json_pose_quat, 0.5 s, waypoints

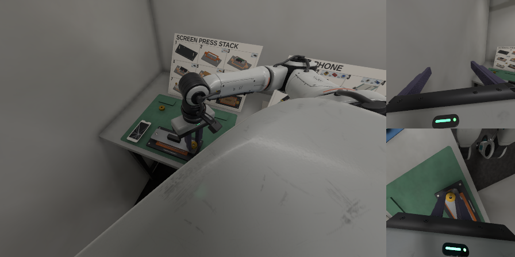R 326 -236 48, 0 0 -100, 19 98 0, 28. L 361 385 427, 91 -41 -11, -41 -91 0, 128. Base. Head -42 52. Camera 125 -50 507, 45 -41 -79, -68 -74 0
{"right": {"position": [0.326, -0.236, 0.048], "rotation": [0.001, 0.093, 0.996, -0.002], "gripper": 0.028}, "left": {"position": [0.361, 0.385, 0.427], "rotation": [0.139, 0.729, -0.157, 0.652], "gripper": 0.128}, "base": [0.000, 0.000, 0.000], "head": [-0.741, 0.914]}

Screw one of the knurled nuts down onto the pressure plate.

{"right": {"position": [0.327, -0.237, 0.048], "rotation": [0.002, 0.595, 0.804, 0.000], "gripper": 0.023}, "head": [-0.740, 0.914]}
